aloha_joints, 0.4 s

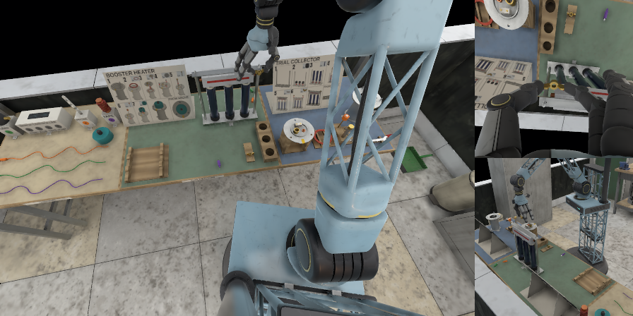R joints -10 31 10 89 -6 61 -89, 740 207 1136, 0 0 -100, -34 94 0, 36, tips 0 -31 175, 30 97 176, 0 28 177, -30 94 176. Torso joints 556. Camera 3 211 1688, 47 6 -88, 12 -99 0
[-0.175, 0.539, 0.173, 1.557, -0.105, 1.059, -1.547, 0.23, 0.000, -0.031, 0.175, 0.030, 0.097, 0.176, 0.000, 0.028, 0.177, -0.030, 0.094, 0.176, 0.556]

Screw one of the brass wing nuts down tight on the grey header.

[-0.175, 0.687, 0.172, 1.252, -0.119, 1.215, -1.572, 0.14, 0.000, -0.020, 0.172, 0.030, 0.097, 0.176, 0.000, 0.011, 0.172, -0.030, 0.094, 0.176, 0.556]
